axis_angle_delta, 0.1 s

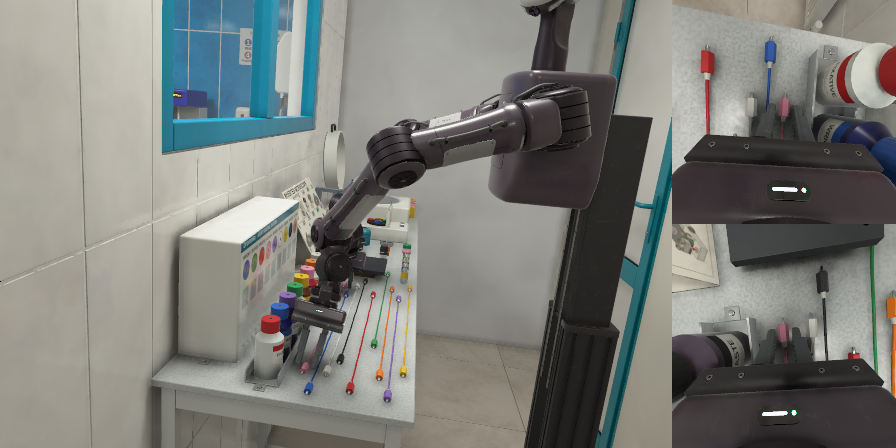R 491 -300 18, 4 -42 -91, -100 2 -5, 23. L 501 227 21, 14 43 -89, 99 -2 14, 23. Base. Camera 330 1217 555, 13 -97 -22, -99 -15 8

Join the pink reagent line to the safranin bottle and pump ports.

right position: 0.0 -0.1 -0.2; rotation: 0.27 -0.96 0.08 0.1
left position: 0.1 0.2 -0.3; rotation: -0.11 -0.95 -0.28 0.1
base: 0.0 0.0 0.0
